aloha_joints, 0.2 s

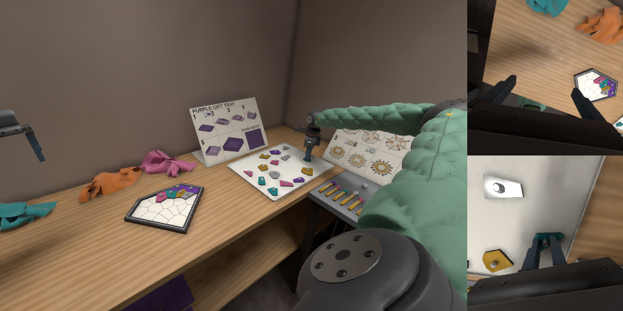R joints 43 101 -64 76 -76 72 -38, 456 -1022 24, 0 0 -100, 22 -98 0, 20. L joints 105 25 -89 92 -77 96 -112, 788 -9 295, 0 0 -100, 0 -100 0, 110. Torso joints 546. Base. Camera 121 -74 551, 59 -64 -49, -74 -68 0
[1.826, 0.443, -1.556, 1.610, -1.338, 1.680, -1.960, 1.00, 0.750, 1.770, -1.115, 1.326, -1.333, 1.262, -0.663, 0.19, 0.546, 0.000, 0.000, 0.000]

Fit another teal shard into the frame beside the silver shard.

[1.826, 0.443, -1.556, 1.610, -1.338, 1.680, -1.960, 1.00, 0.750, 1.770, -1.115, 1.327, -1.332, 1.262, -0.663, 0.00, 0.546, 0.000, 0.000, 0.000]
